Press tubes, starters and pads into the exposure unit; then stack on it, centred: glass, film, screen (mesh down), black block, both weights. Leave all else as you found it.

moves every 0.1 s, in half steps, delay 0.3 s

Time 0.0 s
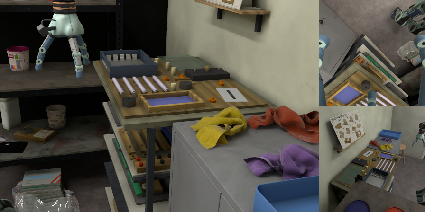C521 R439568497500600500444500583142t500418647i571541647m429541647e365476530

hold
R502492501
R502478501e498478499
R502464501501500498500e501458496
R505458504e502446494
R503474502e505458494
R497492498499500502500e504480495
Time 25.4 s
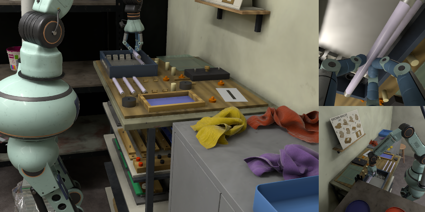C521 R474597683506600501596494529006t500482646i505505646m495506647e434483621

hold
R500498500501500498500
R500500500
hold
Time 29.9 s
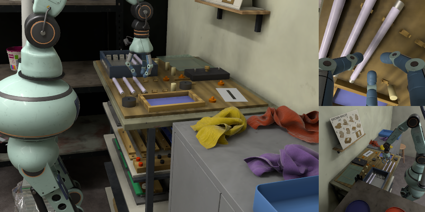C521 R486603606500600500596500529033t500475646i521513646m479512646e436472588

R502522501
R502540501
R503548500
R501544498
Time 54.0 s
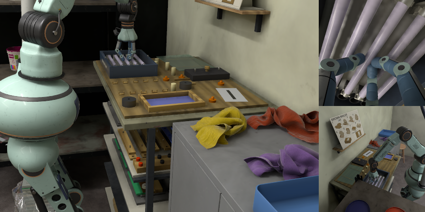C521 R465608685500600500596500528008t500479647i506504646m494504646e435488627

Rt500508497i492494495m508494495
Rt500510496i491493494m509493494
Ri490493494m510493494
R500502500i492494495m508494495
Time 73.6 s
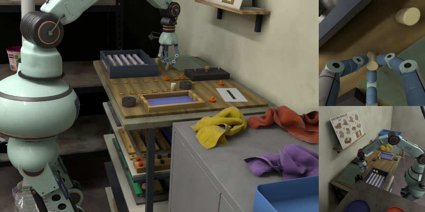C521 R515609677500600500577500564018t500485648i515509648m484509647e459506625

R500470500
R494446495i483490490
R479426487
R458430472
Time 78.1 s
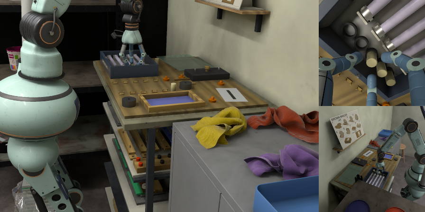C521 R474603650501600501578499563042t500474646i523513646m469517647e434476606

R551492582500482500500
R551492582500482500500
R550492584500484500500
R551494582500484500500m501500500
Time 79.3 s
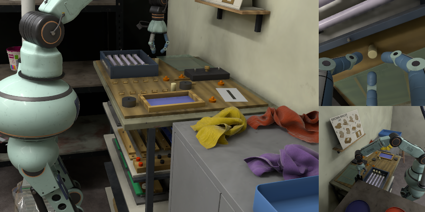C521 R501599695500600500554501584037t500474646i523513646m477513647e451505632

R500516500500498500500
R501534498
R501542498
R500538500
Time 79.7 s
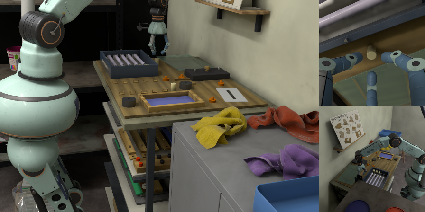C521 R501601695500600500554500584037t500474646i523513646m477513647e451505633

R500522500
hold
hold
Rt500505500i496498500m505497500
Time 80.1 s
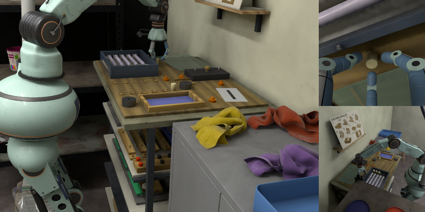C521 R502609695500600500553500585037t500474646i523513646m477513647e452508634

R500502500
Rt500505500m505497500
Rt500505500i496498500m505497499
Rt500505500m505497499
Rt500505500i497498500m505497500
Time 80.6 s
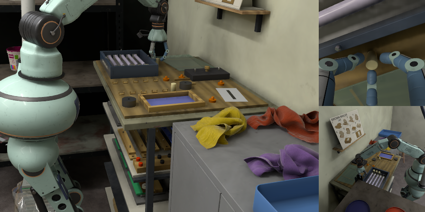C521 R502609695500600500553500585029t500478646i520512646m481511647e452509634

Rt500505500i496498500
Rt500505500i496498500m504498500
Rt500501499i499499499m502499499
R500500500t500505497i493496496m509495495
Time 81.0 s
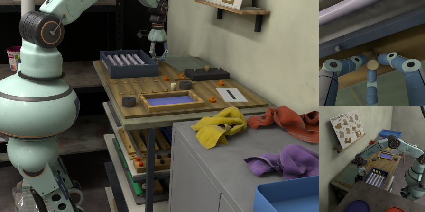C521 R502609695500600500553500585019t500483647i517510646m486508647e452509634

Rt500511494i487492492m515491491
Rt500514493i483490490m518490489
R500496500m517490490
R500480500
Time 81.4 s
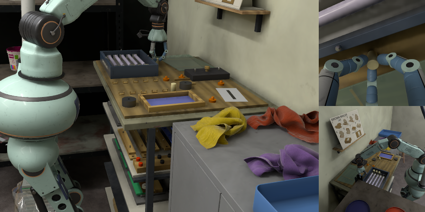C521 R502609695500600500553500585016t500485646i516509646m487508646e452509634

R498460499m516490490
R495434494
R489418485
R471432462500502500500
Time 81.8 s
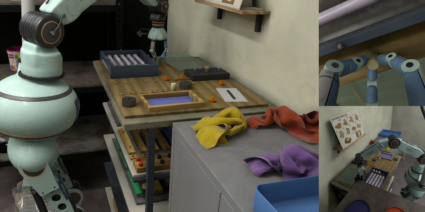C521 R502606695500600500553500585015t500485646i515509646m488507646e452508634

R453458439
R442480423500502500500
R439498421499502502500
R438504419499504502500
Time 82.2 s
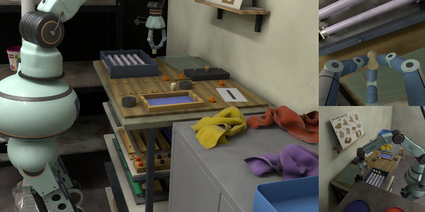C521 R497592689500600500554499584015t500485646i515509646m488507646e448498628

R439504418
R439504418499502502500
R439506418499502502500
R441504422
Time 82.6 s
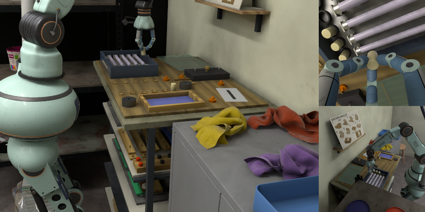C521 R484591672500600501555499583015t500485646i515509646m488507646e439483616

R444504427497502500500
R457508444
R473510465499502502500
R489508485
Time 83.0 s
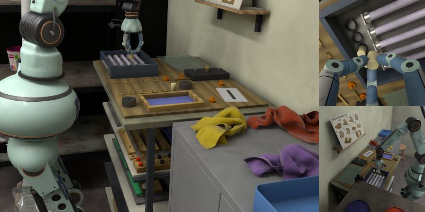C521 R471592654500600501556499583015t500485646i515509646m488507646e430474605

hold
R500500500
hold
hold
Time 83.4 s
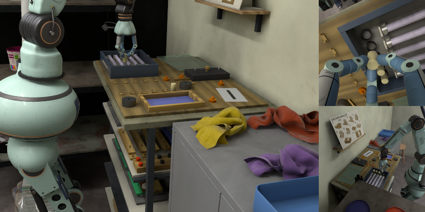C521 R466594648500600500557500582015t500485646i515509646m488507646e426471600

R500504500500506500500
R503510500502512501500
R505516496500516503500
R506522495500518503500
R504530498502512501500
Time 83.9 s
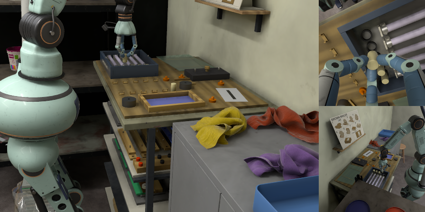C521 R466594648500600500559500581015t500485646i515509646m488507646e426471600

R501538498
R500534500
R500526500
R500518500
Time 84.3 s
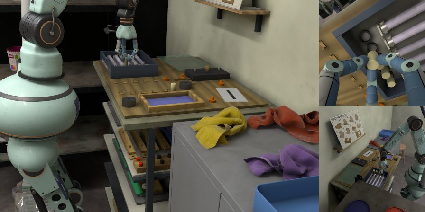C521 R467599647498600501567501574015t500485646i515509646m488507646e429472602

R500516500
hold
hold
R498500499
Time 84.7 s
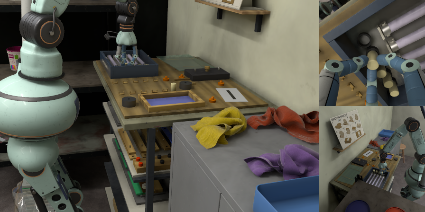C521 R467605647498600501568500574015t500485646i515509646m488507646e432475605

hold
Rt500510495i488494494m512492493
Rt500503498i496498498m504497498
Rt500499500i501500500m499501500
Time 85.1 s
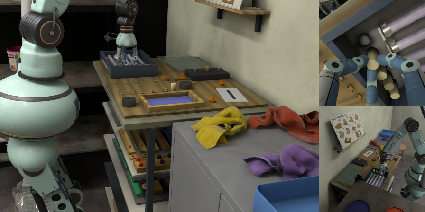C521 R467606647498600501568500574015t500485646i515509646m488507646e433475606

Rt500497500i503501500m497502500
Rt500495500i504502500m496503500
Rt500490500i508505500m491505500
Rm489506500
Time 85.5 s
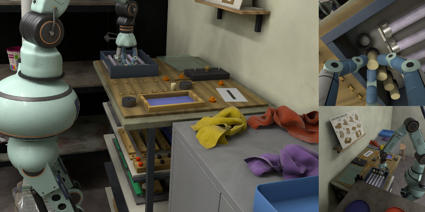C521 R467606647498600501568500574017t500484646i516509646m487508646e433475606

Rt500495500i503502500m489506500
Ri500500501m489504501
Rm490503501
R503498500m491502502
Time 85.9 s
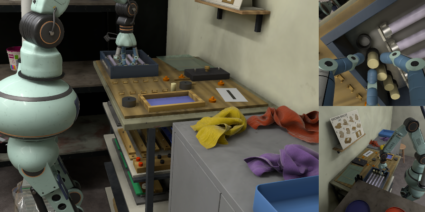C521 R466606647498600501567500574031t500475646i523513646m483511645e433475606

R503478500
R506460495
R525454473500502500500m501499501
R548460451m505498500
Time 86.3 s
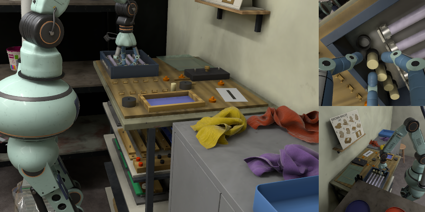C521 R466606647499600501567500574037t500474646i523513647m477515645e432475606

R568478434500502500500m506497500
R577498425498502499500
R578508424498502499500
R577510425498502499500
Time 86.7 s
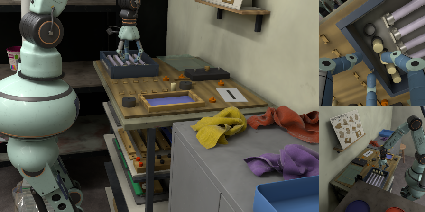C521 R472597642498600501568500573039t500474646i523513647m473515647e430472599

R578508424
R580508422497502498500
R578508424497504498500
R578510424
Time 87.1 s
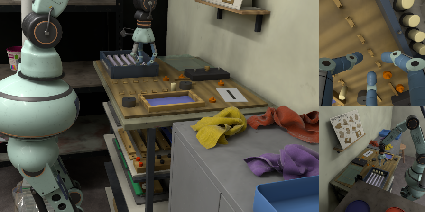C521 R489597625498600501569500572036t500474646i523513647m477513647e437473594

R578510424500502497500
R572508429
R557506443498502499500
R538504461
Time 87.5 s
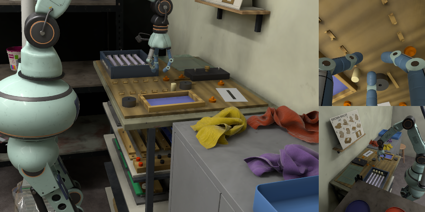C521 R506599608499600501570500571036t500474646i523513647m477513647e446477589

R521502481
hold
R500500500
hold
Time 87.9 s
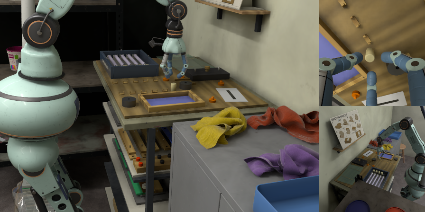C521 R519600596499600501571500570036t500474646i523513647m477513647e454482584

R500504500
R500518500
R500534500
R500540500498500499500
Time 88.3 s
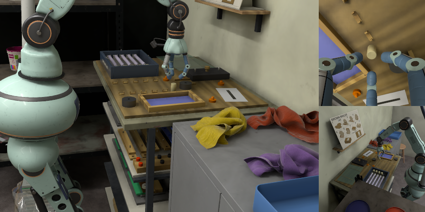C521 R519601595500600500571500570036t500474646i523513647m477513647e454482584

R500536500
R497522500
hold
R500500500
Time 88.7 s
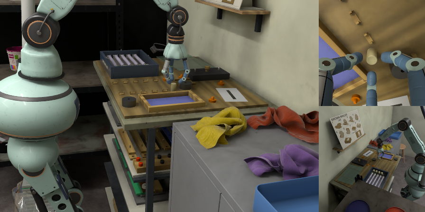C521 R520607595500600500571500570036t500474646i523513647m477513647e457484585

hold
Rt500504501i495497500m505497500
hold
Rt500505500i495497500m505497500
Rt500506500i495497500m505497500
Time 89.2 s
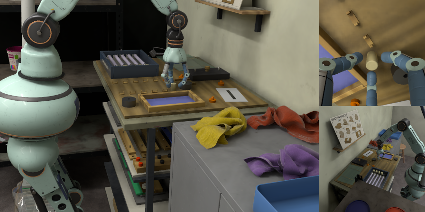C521 R519609595500600499571500570036t500474646i523513647m477513647e458486585

Rt500506500i495497500m505497500
Rt500505500i495497500m505497500
Rt500506500i495497500m506497500
Rt500504498i495498497m505497497
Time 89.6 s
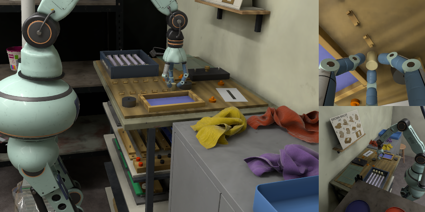C521 R519609595500600499571500570024t500480647i517510647m483510647e458486585

Rt500509495i489494493m512494493
Rt500513492i483490488m518490488
R500496500t500514492i482489489m519489488
R500476500t500513493i483490490
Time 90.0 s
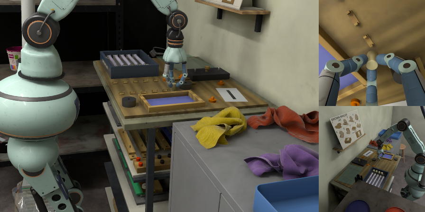C521 R519609595500600499571500570017t500484648i515508648m485508648e458485585

R499452502m518490489
R488428509
R475416521500498500500
R450434541500496500500
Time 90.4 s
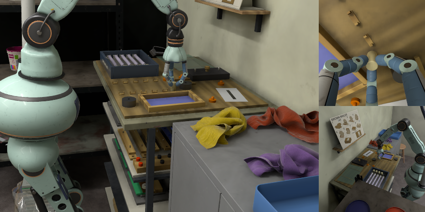C521 R519609595500600499571500570015t500485646i514508646m486508647e457485585

R427466558500494500500
R418488568502492501500
R414496571500492503500
R415500569500492503500
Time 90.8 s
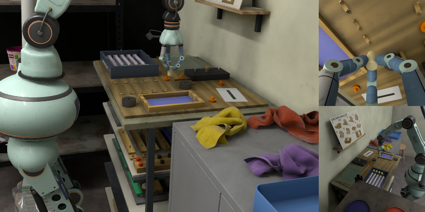C521 R513592600501600499570500571015t500485646i514508646m487508647e446476585

R415502569502492501500
R414500571502492501500
R415500572502492501500
R415500572502492501500
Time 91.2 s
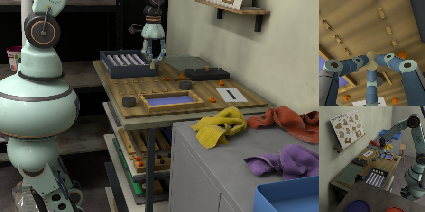C521 R495590615501600499566500575015t500485646i514508646m487508647e434471589

R416500570500492503500
R415500569500492503500
R420504565502494501500
R442516549502496501500
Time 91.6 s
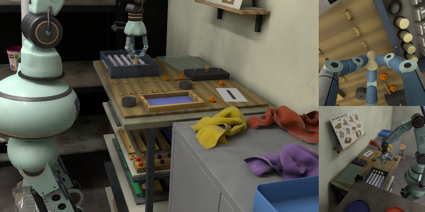C521 R476590630501600500561500579015t500485646i514508646m487508647e425468592

R467524528502496501500
R489518512
R498508503
Rt500513494i482491490m518489489
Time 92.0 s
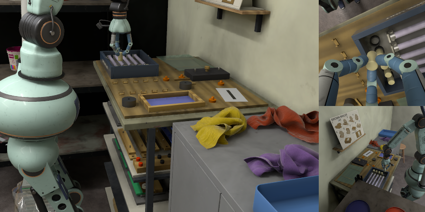C521 R460592643501600499558500582015t500485646i514508646m487508647e421468595

hold
hold
R503514500498500499500
R504528498
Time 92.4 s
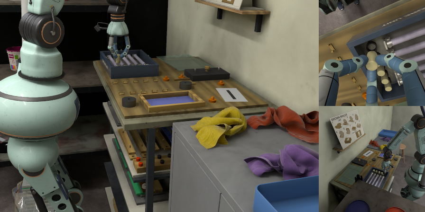C521 R458594645500600500557500582015t500485646i514508646m487508647e422469597

R503538500
R500540500
R500532500
R500522500
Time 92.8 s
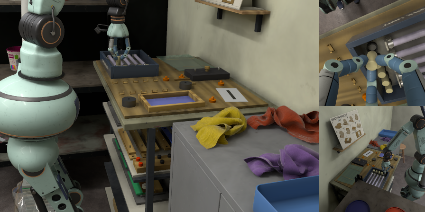C521 R459597645501600499557500582015t500485646i513508646m486507647e423470599

R498518499
R500514500
R500508500
hold
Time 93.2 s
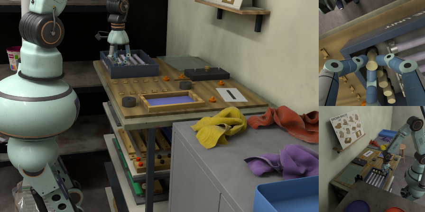C521 R459604645501600499557500582015t500485646i513508646m486507647e427472603

hold
Rt500510496i487493494m514492492
Rt500503499i495498498m505497498
Rt500499500i501500500m499500500
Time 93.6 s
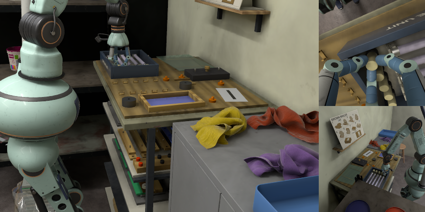C521 R459606645501600499557500582015t500485646i513508646m486507647e428473604

Rt500497500i503502500m497502500
Rt500496499i503502499m497502499
hold
Rt500498500i502501500m497502500
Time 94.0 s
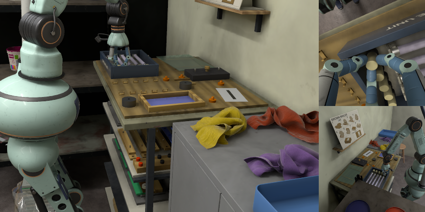C521 R459606645501600499557500582018t500483647i515508647m485508647e428473604

hold
hold
hold
R500498500
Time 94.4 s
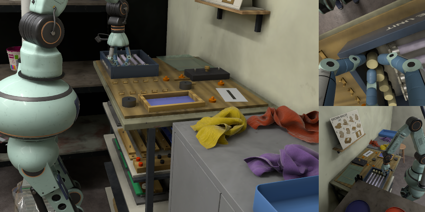C521 R459606645501600499557500582025t500480646i517510646m482510646e428473604

R500490500
R500480500t500499500
R500476500
R500478500i501501500
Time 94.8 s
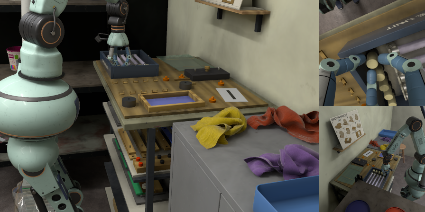C521 R459606645501600499557500582026t500479646i518510646m481511647e428473604

R500488500
R500496500498500499500
hold
hold
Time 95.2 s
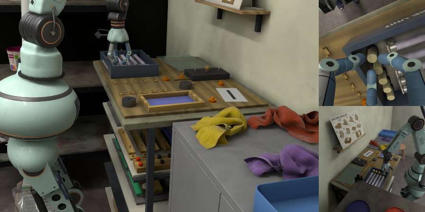C521 R459601645501600499557500582027t500479646i518510646m481511647e426471601

R502498501502500501500t500505500i496498500m504498500
R502498501503500502500
Rm504498500
Rt500505500i496498500m505498500
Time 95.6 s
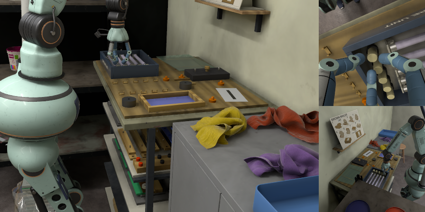C521 R459601645501600499557500582027t500479646i519511646m481511647e425471601

R500500500t500505500i496498500m504498500
Ri496498500m504497500
Rt500505500i496497500m505497500
Rt500505500i496497500
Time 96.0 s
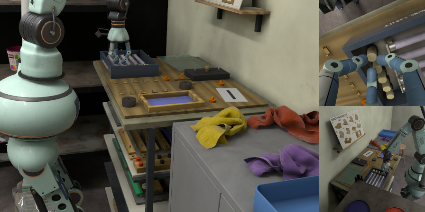C521 R459601645500600500557500582016t500485646i514509646m486508647e425471601

Rt500505500i496497500m505497500
Rt500505500i496497500m505497500
R500508500t500504500i496498500m505497500
R500518500i495497500
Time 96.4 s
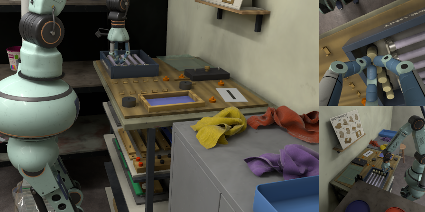C521 R459601645500600500557500582005t500491647i510506647m491505647e425471601

R500522500t500504498i495497498m506497497
R500524500t500506497i494496496m507496495
R498526499i494497496m507496496
R498530499t500522487i475486481m526485480
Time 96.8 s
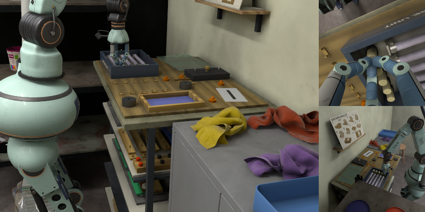C521 R459603645500600500557500582000t500493648i507504648m493504648e426471602

R500530500t500535472i460477457m541476456
Rt500541461i456474439m545473438
R500530503
Ri457475441
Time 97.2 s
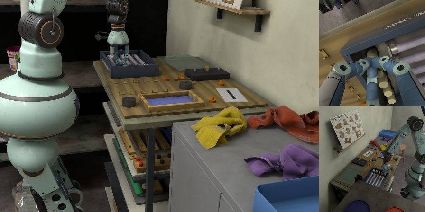C521 R459604644501600500557499582000t500495646i506504646m495504646e427472603

R500526503m544474440
R500512503
R503494502
R521482508
R539476514t500539463i457474441
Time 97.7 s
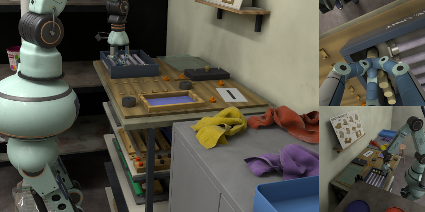C521 R459604644501600500557500582000t500496645i505504645m495504645e428472603

R539492511
R528510508
R514520505
R503524502500500500500
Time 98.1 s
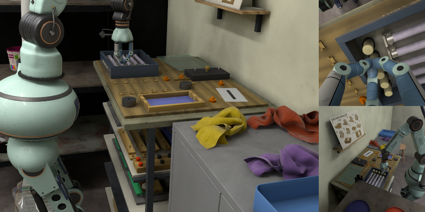C521 R464601647500600500557500582000t500496645i505504645m496504646e428472603

R500524500
R498528499
R498528499
hold
